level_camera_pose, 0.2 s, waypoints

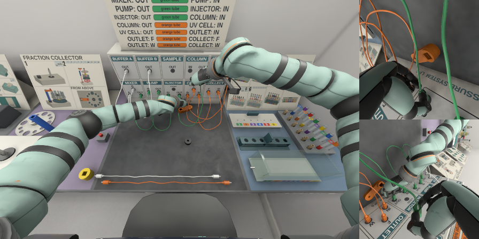R 81 293 424, 15 69 71, -98 21 1, 3, tips 15 27 90, 16 48 92, 6 38 53. L -3 471 530, -14 31 94, -90 -44 0, 4, tips 15 -27 91, 15 -51 92, 5 -36 62. Base. Head 0 46. Camera 1392, 0 78 62, 100 0 0
R520573356515569571402521501003t500500500i500500500m500500500 L499618383486531594410456500004t500500500i500500500m500500500 B500500500 E500500

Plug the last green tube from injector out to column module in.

R520573356515570570402520500000t501516491i503485491 L499618383486531594410456500002t500499500i500501500
